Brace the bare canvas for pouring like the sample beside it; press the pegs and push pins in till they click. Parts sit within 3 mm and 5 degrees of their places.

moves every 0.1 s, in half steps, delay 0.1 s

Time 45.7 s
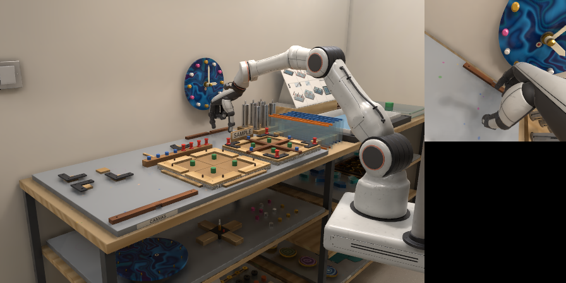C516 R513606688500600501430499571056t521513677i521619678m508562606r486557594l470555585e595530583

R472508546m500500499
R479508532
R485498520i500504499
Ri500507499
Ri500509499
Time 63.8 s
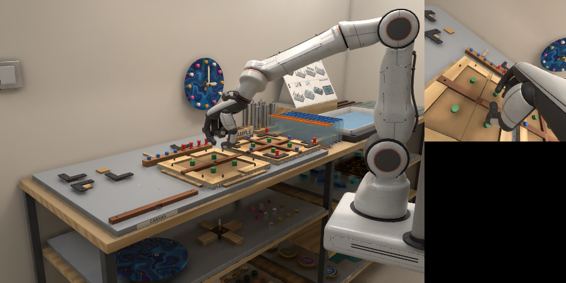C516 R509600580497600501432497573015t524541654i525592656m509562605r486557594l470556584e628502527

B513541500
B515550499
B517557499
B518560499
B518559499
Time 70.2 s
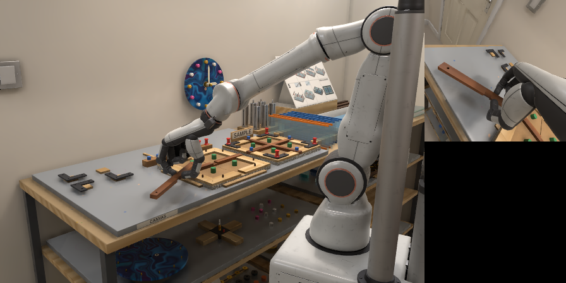C516 R480608527492600503405492530005t525548654i526584656m509564589r485561579l469559573e601504478

R512496533501480503500
R513496536500478504500
R516496544500476504500
R518498549500472504500
R520498557502468505500
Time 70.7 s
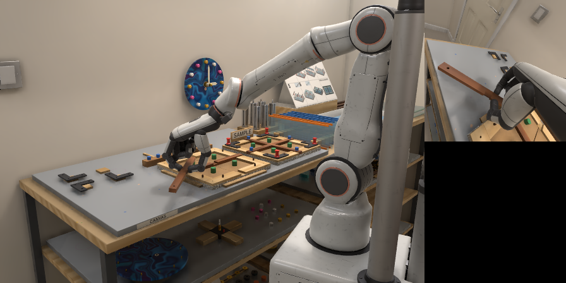C516 R484607538488599501401488509005t525548654i526584656m509564589r485561579l469559573e594503479

R523498565501464507500
R527498576498458508500
R528500586496452507500
R532504592497448505500
R534508593497448505500
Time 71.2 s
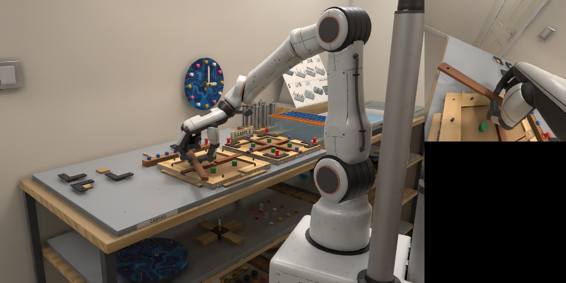C516 R491606558482598494407480469005t525548654i526584656m509564589r485561579l469559573e579504499

R532510592496448504500
R530514591494450504500
R526518578495456502500
R519522552496468500500
R510520525498482499500
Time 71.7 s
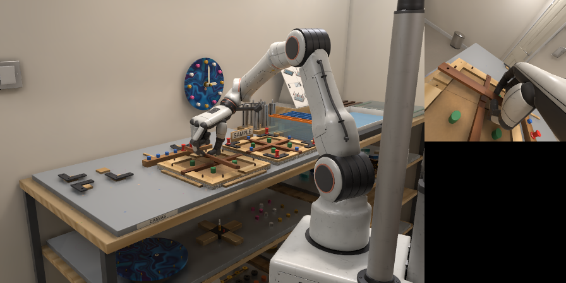C516 R498609579481596482428473436005t525548654i526584656m509564589r485561579l469559573e568516529

R504510509
hold
R502498496
hold
R501502498
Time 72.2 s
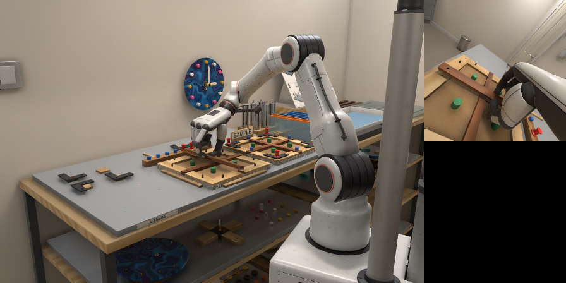C516 R498611580482597481430474433005t525548654i526584656m509564589r485561579l469559573e567518531

R501508498498498499500
R502510496
R504508497
R504506496
R508504493
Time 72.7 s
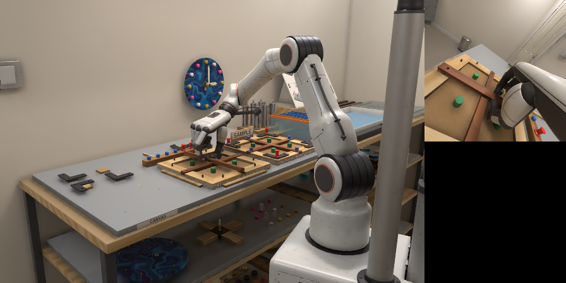C516 R499613580482596480431474433005t525548654i526584656m509564589r485561579l469559573e566519532

R508502493
R504506496
R500504500
R501500503
R503500504504500496500
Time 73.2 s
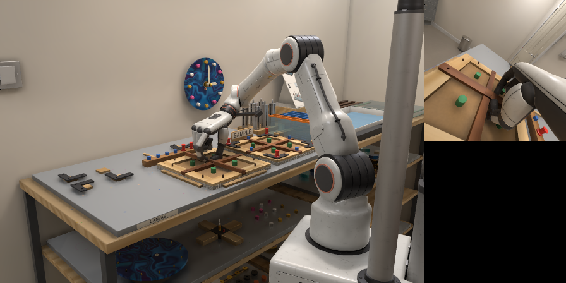C516 R499614580482596480431474433005t525548654i526584656m509564589r485561579l469559573e567519532

R503500504512500486500
R503502504519500480500
R500502500521500481500
R500502496517500484500
R498500495513500488500
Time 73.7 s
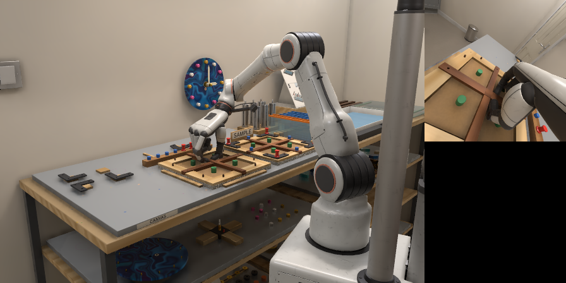C516 R500615581497600494428494431004t525548654i526584656m509564589r485561579l469559573e566515527

R498502495508500493500
hold
hold
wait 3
R502500496
hold
